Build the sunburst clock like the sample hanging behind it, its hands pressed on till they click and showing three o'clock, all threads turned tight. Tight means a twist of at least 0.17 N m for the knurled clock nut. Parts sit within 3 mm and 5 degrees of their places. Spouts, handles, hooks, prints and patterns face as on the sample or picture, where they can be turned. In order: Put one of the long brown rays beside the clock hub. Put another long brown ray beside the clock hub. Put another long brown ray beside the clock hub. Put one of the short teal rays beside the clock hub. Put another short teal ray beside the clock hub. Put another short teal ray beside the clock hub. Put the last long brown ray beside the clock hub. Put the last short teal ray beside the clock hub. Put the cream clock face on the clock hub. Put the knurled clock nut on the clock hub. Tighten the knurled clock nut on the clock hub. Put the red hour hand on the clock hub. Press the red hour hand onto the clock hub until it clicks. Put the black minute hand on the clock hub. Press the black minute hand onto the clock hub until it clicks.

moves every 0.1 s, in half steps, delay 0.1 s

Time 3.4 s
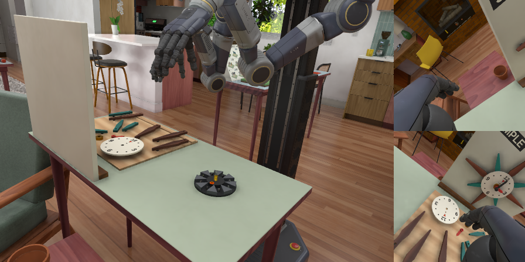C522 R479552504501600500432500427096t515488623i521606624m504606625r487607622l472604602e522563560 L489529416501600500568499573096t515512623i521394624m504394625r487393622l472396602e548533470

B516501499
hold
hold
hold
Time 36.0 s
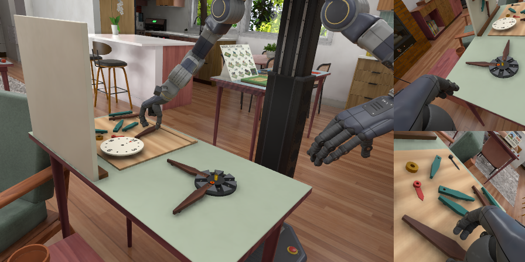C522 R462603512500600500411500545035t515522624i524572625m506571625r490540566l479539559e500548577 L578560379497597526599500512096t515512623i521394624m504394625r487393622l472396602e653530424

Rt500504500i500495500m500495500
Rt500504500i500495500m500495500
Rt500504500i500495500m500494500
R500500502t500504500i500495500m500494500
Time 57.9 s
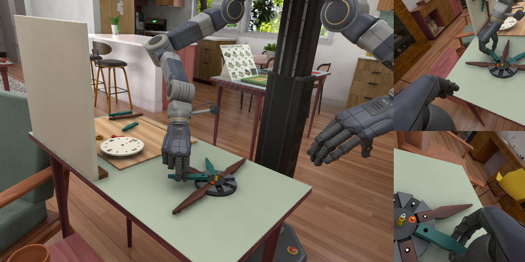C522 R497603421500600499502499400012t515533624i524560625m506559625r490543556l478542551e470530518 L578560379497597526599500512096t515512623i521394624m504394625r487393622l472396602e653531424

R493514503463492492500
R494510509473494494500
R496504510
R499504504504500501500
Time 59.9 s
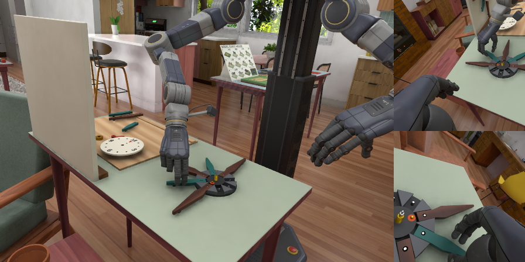C522 R496602420502600498504498400029t514525624i524569625m506569625r490542558l478541552e468527520 L578560379497597526599500512096t515512623i521394624m504394625r487393622l472396602e653531424

R457446578500548498500r500499504l500499504e492520586
R446468599500554498500l500500502e504532604
R440484608500556500500r500500502l500500502e517536608
R440494610502558500500e528534604
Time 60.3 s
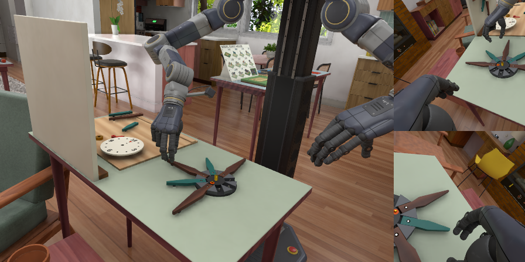C522 R486592438502600497466498406036t514521624i524573625m506573625r490541562l478540557e469534542 L578560379497597526599500512096t515512623i521394624m504394625r487393622l472396602e653531424

R440500612502558498500r500500502e537528599
R440502612500558498500r500500502l501500501e542522594
R440502610500558498500l501500501e543516586
R440502610502558498500r500499501e547514576
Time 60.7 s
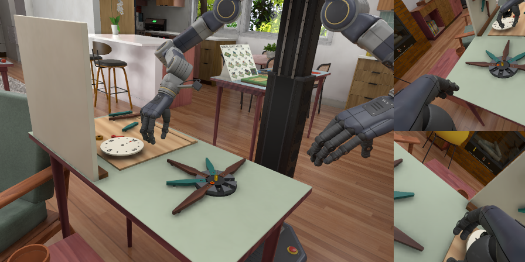C522 R472591462502600495429498430037t514521624i524573625m506573625r490541565l479539559e478539564 L578560379497597526599500512096t515512623i521394624m504394625r487393622l472396602e653531424

R440502612502558498500r500499501e548508568
R440502612502558498500e546504564
R440502612500558498500e546502556
R440504610500556500500e545502548
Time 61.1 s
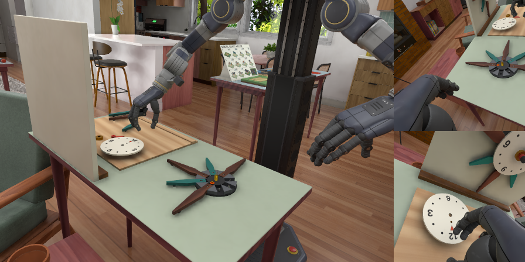C522 R459591486501600495405499468037t514521624i524573625m506573625r490540566l479539559e489540579 L578560379497597526599500512096t515512623i521394624m504394625r487393622l472396602e653531424

R440506610502556500500e545502538
R440508608500558498500e542504529
R446520597500554500500e531504519
R456532582500546500500e508492513
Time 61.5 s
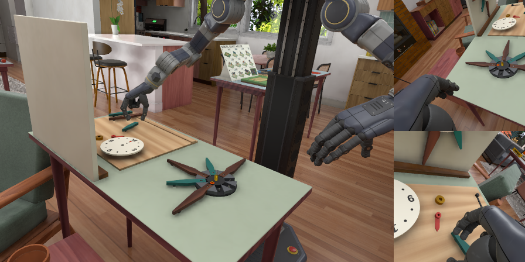C522 R445593510499600494401500511037t514521624i524573625m506573625r490540566l479539559e498540586 L578560379497597526599500512096t515512623i521394624m504394625r487393622l472396602e653530424

R474536549500528500500e495492505
R491532519500512500500e497502495
R500520502
hold
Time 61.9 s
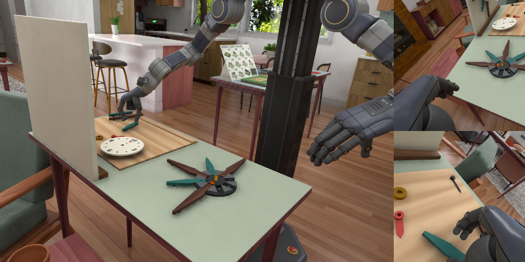C522 R440600519498600494404500529037t514521624i524573625m506573625r490540566l479539559e498540587 L578560379497597526599500512096t515512623i521394624m504394625r487393622l472396602e653531424

hold
R502498502
R502500502t501504500i500496500m500497500
R502512502t501505500i500495500m500496500
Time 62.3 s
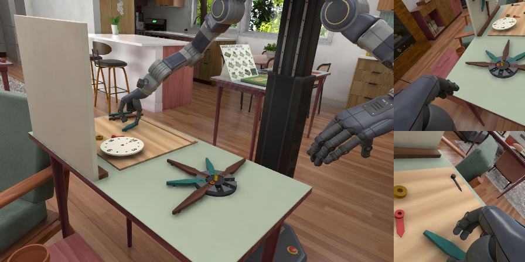C522 R440600519498600494404500529036t514521624i524573625m506573625r490540566l479539559e498540587 L578560379497597526599500512096t515512623i521394624m504394625r487393622l472396602e653530424

R502522500502500500500i500495500m500496500
R502524500t500504500i500495500m500496500
R502520500t500504500i500495500m500496500
R500510502i500495500m500496500
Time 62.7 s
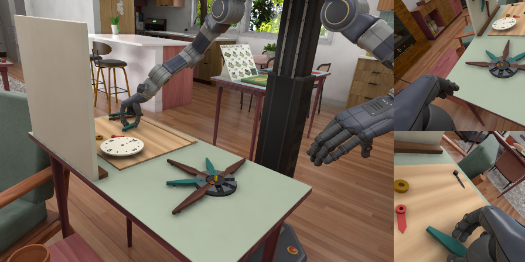C522 R441605519498600495404500529023t515528624i524565625m506567625r490540566l479539559e499541585 L578560379497597526599500512096t515512623i521394624m504394625r487393622l472396602e653530424

Rt500504500i500495500m500496500
Rt500504500i500495500m500496500
Rt500499500i499499500m500496501
Rm500498501
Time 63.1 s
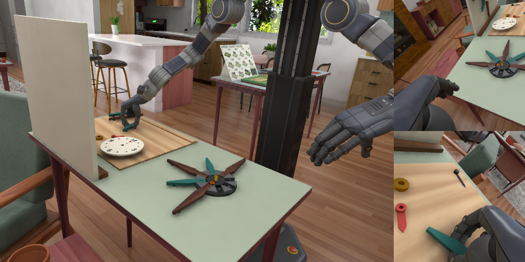C522 R440606519498600495404500529018t515529625i524562626m506563625r490540566l479539559e499542585 L578560379497597526599500512096t515512623i521394624m504394625r487393622l472396602e653530424

Rt500507498i499496498m500499499r500500499
R502496500t501514497i499493498m500497498r500500497l500500498
R502482500t501517495i499492497m500495497
R504464499500496500500t502515496i499492498r500500497l501500497
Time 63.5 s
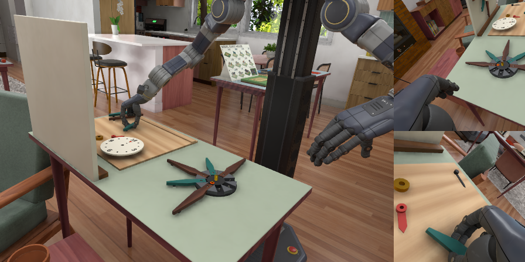C522 R441605518498600495404500529016t515530624i524562625m507562625r490540564l479539558e499541585 L578560379497597526599500512096t515512623i521394624m504394625r487393622l472396602e653531424

R526446480500482500500i499491497r500500497
R552438456500464500500r500500497l501500498e481472515
R575454435502452500500r500500497l500500498e475476506
R592476421502448498500e472490487
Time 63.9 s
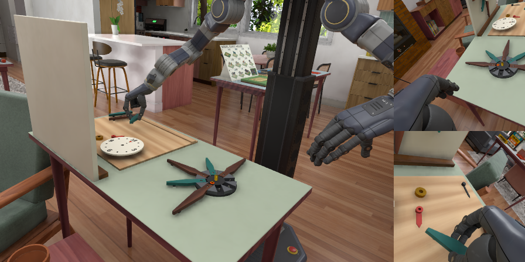C522 R451593509499600495400499505016t515531624i524561625m507562625r491540561l479540555e495537588 L578560379497597526599500512096t515512623i521394624m504394625r487393622l472396602e653530424

R599490415502448498500i498492498r500500497l500500498e470502475
R599496415500446500500e467506464
R599500415500446500500r500501498l500501498e467512454
R599500415500446500500e467518442
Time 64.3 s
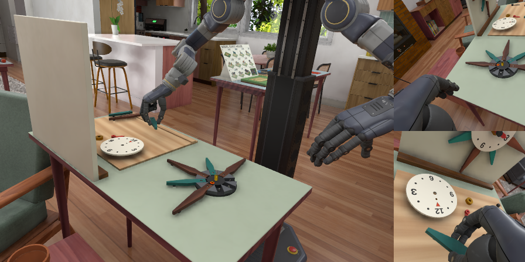C522 R473591490501600497407500464016t515531624i524561626m507562625r491540558l479540553e488538580 L578560379497597526599500512096t515512623i521394624m504394625r487393622l472396602e653531424

R599500415500446500500
R599500415500446500500i499491497r499501499l500501499
R597498414500448500500
R596500416500448500500
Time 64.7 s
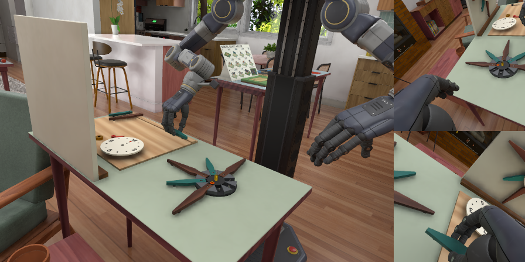C522 R495591470501600498429500430016t515531624i524561626m507562625r490541557l478541551e482544563 L578560379497597526599500512096t515512623i521394624m504394625r487393622l472396602e653531424

R598500416500446500500t503514496r500502499e492522408
R599498415500446502500e495516402
R599498415498446502500e502512399
R599500415498446500500e504504397
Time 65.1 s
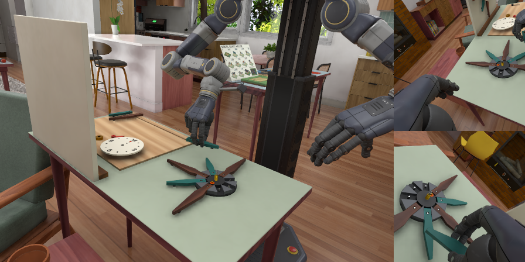C522 R517591451501600500464500407016t515531624i524561626m507562625r490543556l478541551e482548541 L578560379497597526599500512096t515512623i521394624m504394625r487393622l472396602e653531424

R597504414498448500500e503492391
R594508416498448502500e506480389
R585524424498450502500e510478402
R569540438498456500500e512480423
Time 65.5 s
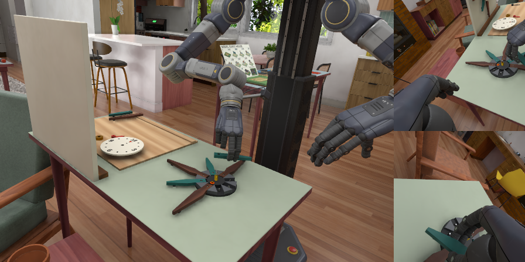C522 R538595432499600500503500400016t515531624i524561626m507562625r490543556l478541551e484545517 L578560379497597526599500512096t515512623i521394624m504394625r487393622l472396602e653530424

R538544466498472500500
R508538489496488499500
R496522501
hold
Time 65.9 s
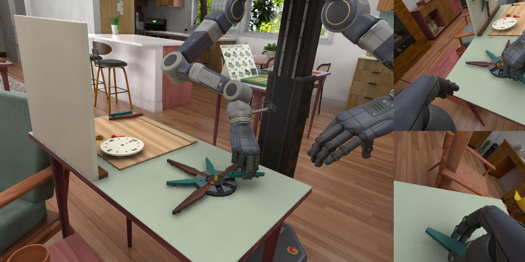C522 R543603428499600499517499401016t515531624i524561626m507562625r490543556l478541551e486544512 L578560379497597526599500512096t515512623i521394624m504394625r487393622l472396602e653531424

hold
R500498500500500500500
hold
hold
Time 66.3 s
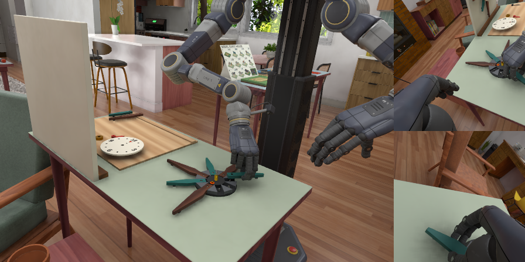C522 R543603427499600499517499401016t515531624i524561626m507562625r490543556l478541551e486544512 L578560379497597526599500512096t515512623i521394624m504394625r487393622l472396602e653531424

R493508505479504493500
R489514506462506486500
R494508509471504489500
R501502508
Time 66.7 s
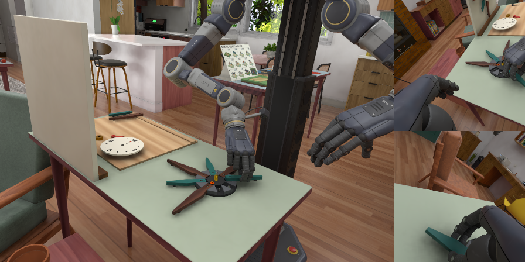C522 R542605428506598481513480403016t515531624i524561626m507562625r490543556l478541551e488551526 L578560379497597526599500512096t515512623i521394624m504394625r487393622l472396602e653531424

R502504502504500501500
R500508498514500502500
R499508496522500503500
R501508496526500504500
